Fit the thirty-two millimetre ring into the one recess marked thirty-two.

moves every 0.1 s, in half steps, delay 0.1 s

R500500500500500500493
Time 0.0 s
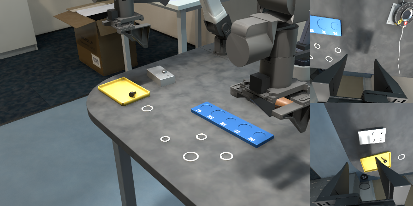C529 R478608541500600500551500414075 L555607413500600500552500415075

R502502487499496502500
R506506465496488503490
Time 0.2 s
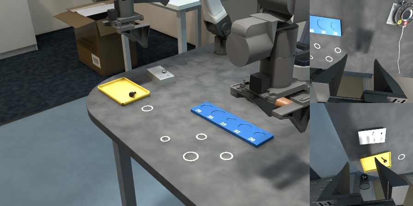C529 R479608539500600499553499415061 L555607413500600500552500415075

R510512438496482505500
R514520409496478505492
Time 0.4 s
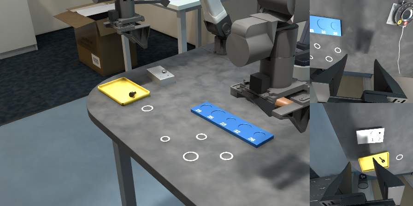C529 R479609535499600498557499418061 L555607413500600500552500415075

R515524394496478505500
R516526388496480505493
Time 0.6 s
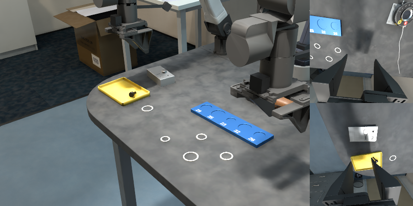C529 R481611526498600497563499422053 L555607413500600500552500415075

R516530388495480506500
R513534389495480506500
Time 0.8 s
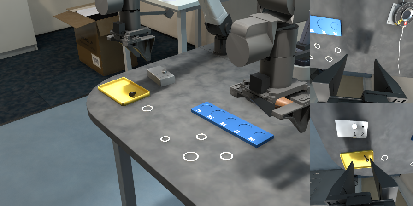C529 R482614513496600494569499428046 L555607413500600500552500415075

R511540392495480506500
R512546397496480505500
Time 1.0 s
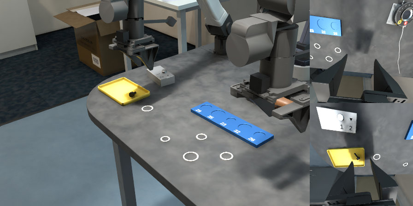C529 R483617503494600492574499433046 L555607413500600500552500415075

R513552409496480505500
R510556423495480506500
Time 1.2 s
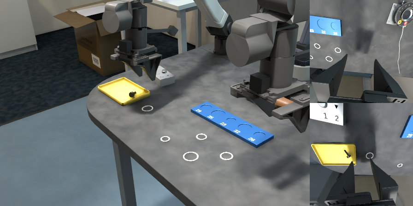C529 R484621496494599491577499436046 L555607413500600500552500415075

R508550446496482505500
R506542465497484505500
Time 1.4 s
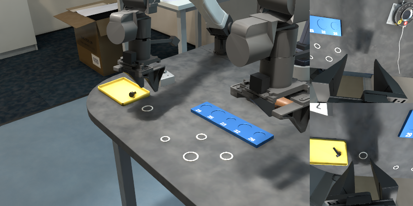C529 R485627490493599489581499442046 L555607413500600500552500415075

R502528481498490504500
hold
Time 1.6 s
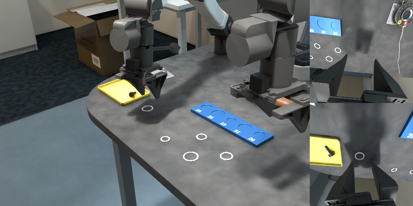C529 R486629488492599488583500444046 L555607413500600500552500415075

R499508497
hold
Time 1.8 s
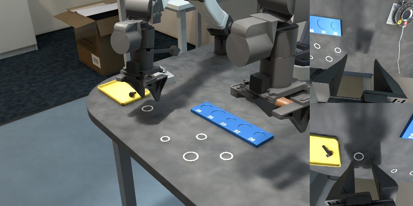C529 R486629488492599488583499444046 L555607413500600500552500415075

hold
R492512498
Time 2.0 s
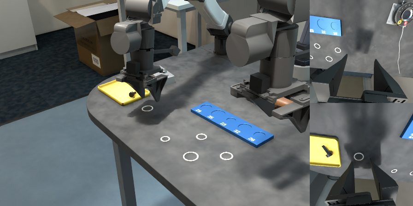C529 R486629488492599488583499444046 L555607413500600500552500415075

R479528497502500496500
R478536496503500495500
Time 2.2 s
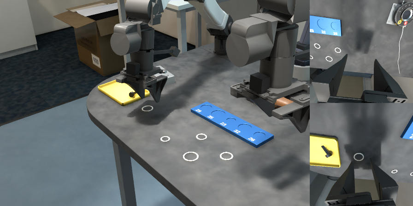C529 R484631488493599488583499444046 L555607413500600500552500415075

R483532499
R494526499502498496500
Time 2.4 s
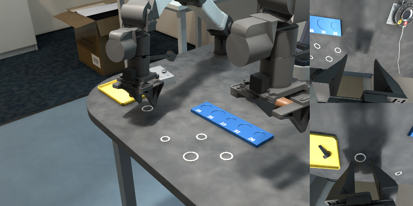C529 R482634488495599489583498444046 L555607413500600500552500415075

R496520498
R498516499
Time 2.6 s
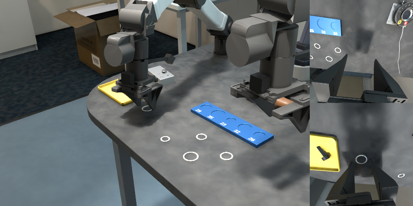C529 R482636488495599490583498444046 L555607413500600500552500415075

hold
hold
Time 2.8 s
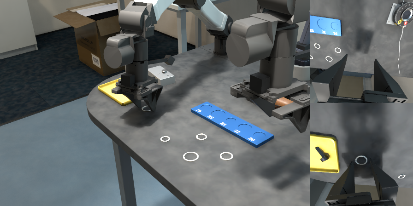C529 R482636488495599489583498444046 L555607413500600500552500415075

R499508497500500500482
hold
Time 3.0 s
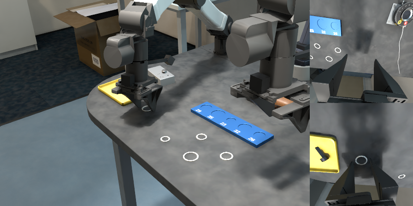C529 R482636488496599489583498444040 L555607413500600500552500415075

hold
hold
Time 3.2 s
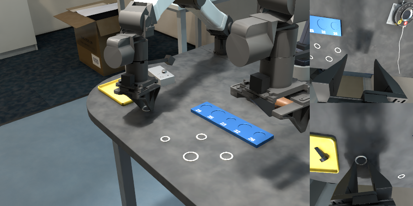C529 R482636488496599489583497444031 L555607413500600500552500415075

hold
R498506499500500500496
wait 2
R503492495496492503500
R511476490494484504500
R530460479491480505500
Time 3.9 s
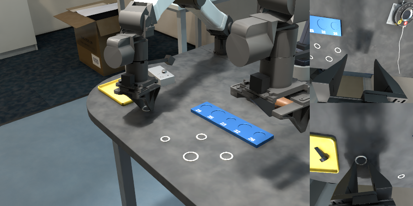C529 R483636487496599488584497446031 L555607413500600500552500415075

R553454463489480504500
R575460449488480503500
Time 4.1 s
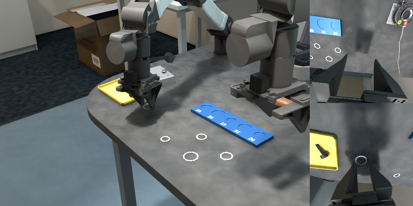C529 R486632485495599485587497452031 L555607413500600500552500415075

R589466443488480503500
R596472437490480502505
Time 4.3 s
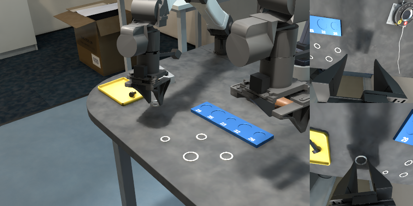C529 R493628480495598481591496458032 L555607413500600500552500415075

R598478434490480502500
R598484434490480502500
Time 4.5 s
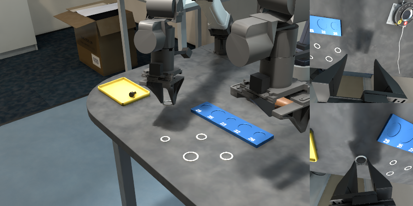C529 R504625473496597477594496465031 L555607413500600500552500415075

R601492437490480502500
R599496436490480502500
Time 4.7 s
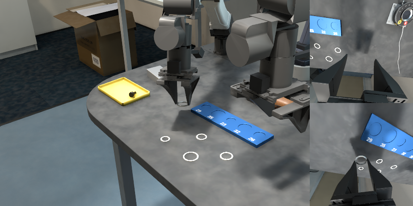C529 R511625468496597475595496470031 L555607413500600500552500415075

R600500435490480502500
R600506435491482505500
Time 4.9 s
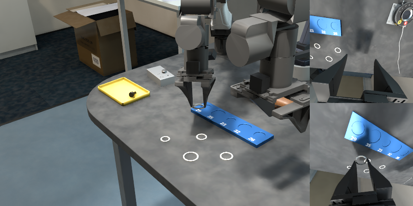C529 R520624462498596471597495477031 L555607413500600500552500415075

R598512438491482505500
R587518448492482503500
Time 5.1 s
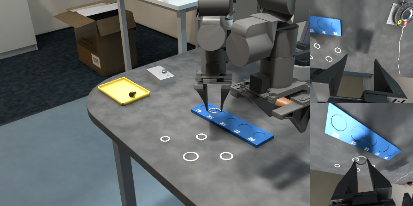C529 R530624456498595468599496483031 L555607413500600500552500415075

R573522459492482503500
R551522471492484503500
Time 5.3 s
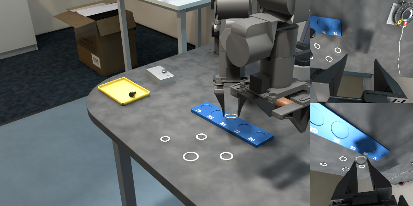C529 R538626451500594465599496489031 L555607413500600500552500415075

R532520484494486504500
R514516493
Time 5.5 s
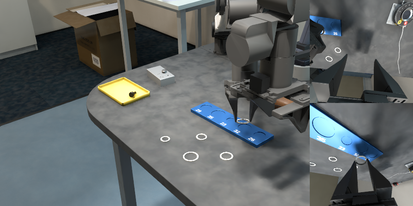C529 R542628449501593463600497494031 L555607413500600500552500415075

hold
R502498496
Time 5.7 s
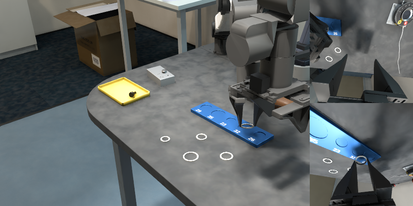C529 R544630449501593463600497497031 L555607413500600500552500415075

hold
R496498498
R493502505498500499500
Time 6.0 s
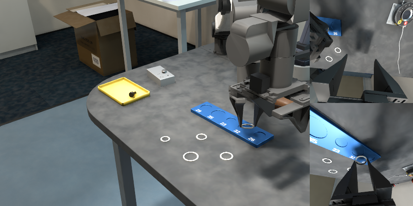C529 R543630449501593463600497497031 L555607413500600500552500415075

R492508516497500496500
R493506519
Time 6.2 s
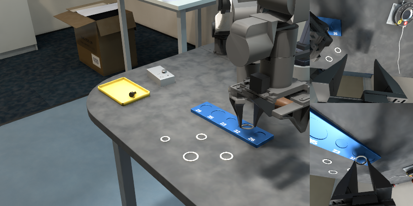C529 R543631450502593463600496496031 L555607413500600500552500415075

R496504513
R499502506
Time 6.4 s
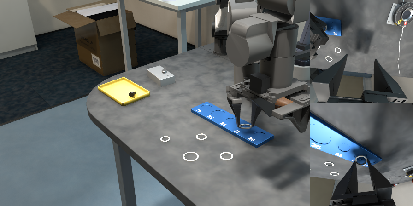C529 R542631452502593462600496496031 L555607413500600500552500415075

hold
hold
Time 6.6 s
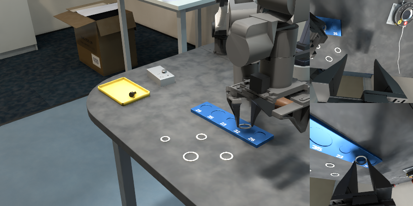C529 R542632452502593462600496496031 L555607413500600500552500415075

R500496500
hold
hold
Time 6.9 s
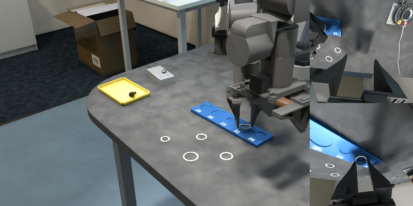C529 R542632452502593462600496496031 L555607413500600500552500415075

R503500499
R505502503
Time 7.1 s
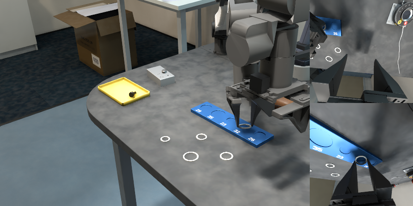C529 R543632452502593462600496496031 L555607413500600500552500415075

R504502506
R502500510
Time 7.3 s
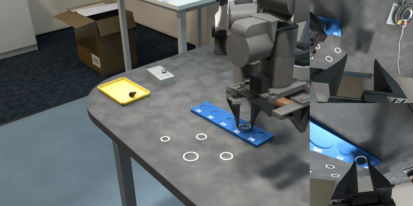C529 R543632453502592462600496497031 L555607413500600500552500415075

R502500514503500499500
R504502515
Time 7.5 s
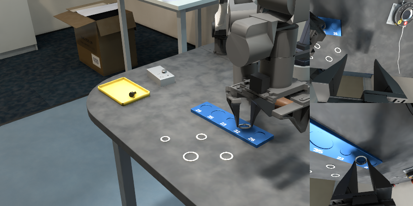C529 R543632453503592461600496497031 L555607413500600500552500415075

R502502514506502501500
hold
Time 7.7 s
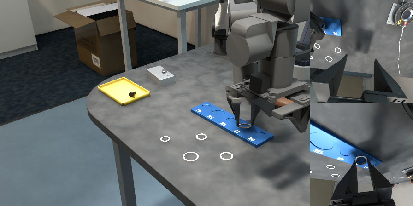C529 R543632454502592462600496497031 L555607413500600500552500415075

hold
R500502509504500500500
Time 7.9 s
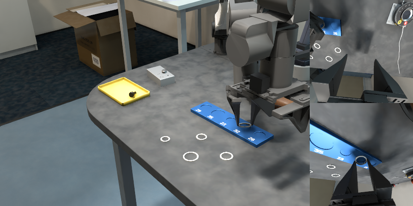C529 R543632454502593462600496496031 L555607413500600500552500415075

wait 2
R500506509507500499500
R500508509509500500500
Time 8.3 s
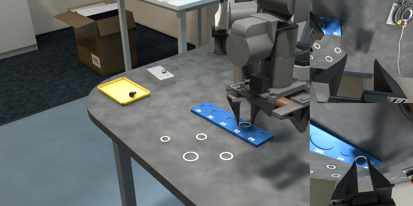C529 R543632454502593463600496496031 L555607413500600500552500415075

R501510507513500500500
R499510506518500500510
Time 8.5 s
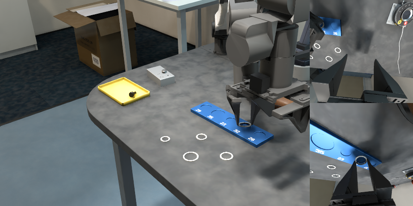C529 R543632454502594465600496496031 L555607413500600500552500415075

R501508507514500498507
R501506507509500500500
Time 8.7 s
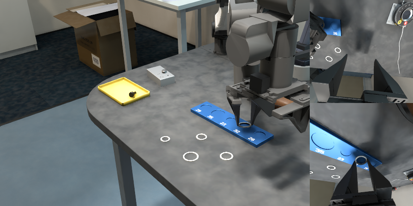C529 R543633455503595470600496496038 L555607414500600500552500415075

hold
R500502504
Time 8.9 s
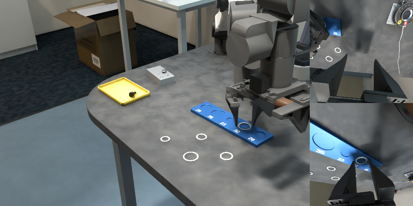C529 R543633455503596471600496496038 L555607413500600500552500415075

R499490506500500500500
R500470509498500499525
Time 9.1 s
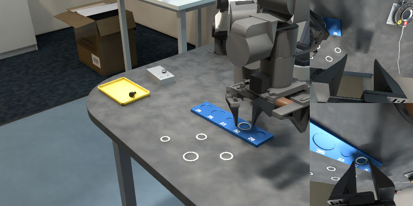C529 R543633455503596471600496496038 L555607413500600500552500415075

R501436516496500500500
R503410526494500499533
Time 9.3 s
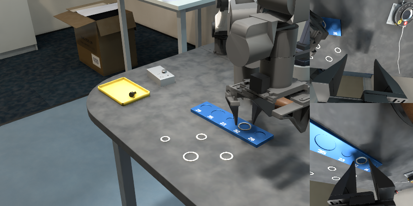C529 R543630456503595470600496496053 L555607413500600500552500415075

R502406537494500499500
R503420539496500500500
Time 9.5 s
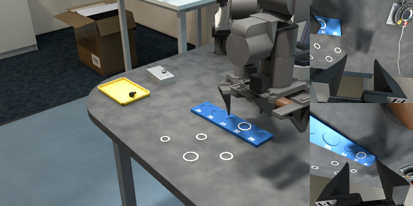C529 R543621458503595468600496496075 L555607413500600500552500415075

R503448530
hold
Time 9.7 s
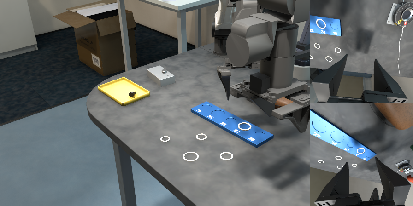C529 R544614462503594466600496496075 L555607413500600500552500415075

hold
hold
